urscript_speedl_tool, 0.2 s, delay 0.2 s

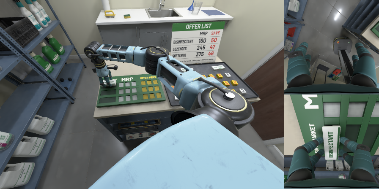R -230 470 439, 0 100 0, 12 0 -99, 39, tips 19 -27 131, 19 27 131, -19 27 131, -19 -27 131. L -477 251 72, 0 100 0, 77 0 64, 112, tips 19 66 131, 19 -66 131, -19 -66 131, -19 66 131. Base. Head -40 54. Camera 528, 0 81 58, 100 0 0

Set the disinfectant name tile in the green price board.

speedl(in_tool([0.001, 0.000, 0.020, 0.00, 0.00, 0.00]), a=5) # right
rq_move(174) # right
set_thumb([0.000, 0.000, 0.000]) # right
set_index([0.000, 0.000, 0.000]) # right
set_middle([0.000, 0.000, 0.000]) # right
set_ring([0.000, 0.000, 0.000]) # right
speedl(in_tool([0.000, 0.000, 0.000, 0.00, 0.00, 0.00]), a=5) # left
rq_move(0) # left
set_thumb([0.000, 0.000, 0.000]) # left
set_index([0.000, 0.000, 0.000]) # left
set_middle([0.000, 0.000, 0.000]) # left
set_ring([0.000, 0.000, 0.000]) # left
set_base([0.000, 0.000, 0.00])
set_head([0.00, 0.00])
